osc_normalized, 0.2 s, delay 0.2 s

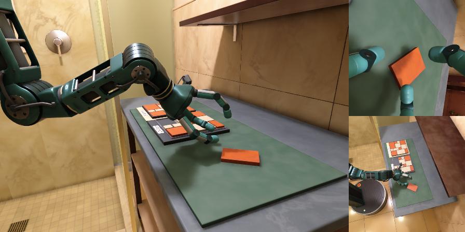R 528 -200 75, 69 -41 -59, -19 -89 41, 62, tips 0 -40 152, 34 19 152, -34 20 152. Base. Camera 212 -599 271, 43 85 -31, 89 -46 -5

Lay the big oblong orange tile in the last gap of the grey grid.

[0.040, -0.117, -0.043, 0.003, 0.001, -0.139, 0.16, 0.000, 0.000, 0.000, 0.000, 0.000, 0.000, 0.000, 0.000, 0.000, 0.000, 0.000, 0.000]
